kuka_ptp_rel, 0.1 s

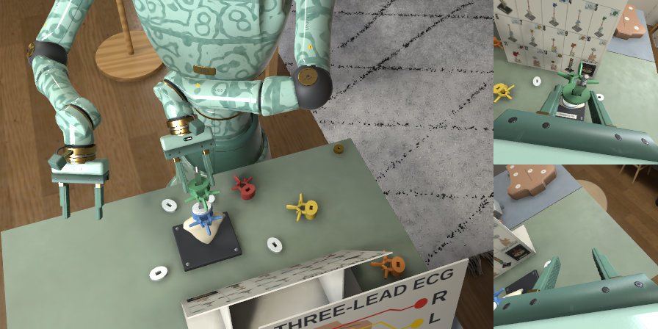R joints 43 28 -45 96 47 -84 -119, 595 -170 216, 64 9 -77, 15 -99 0, 61. L joints 77 12 -98 101 83 -132 -13, 487 66 240, 59 34 -73, 49 -87 -2, 47. Torso joints 396. Base. Camera 1144 300 1218, -59 -11 -80, -19 98 0

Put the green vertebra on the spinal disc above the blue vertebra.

L: PTP_REL {A1 -1.21, A2 -0.29, A3 -0.72, A4 -1.36, A5 -2.43, A6 1.92, A7 -1.00}
L: GRIP(37.6)
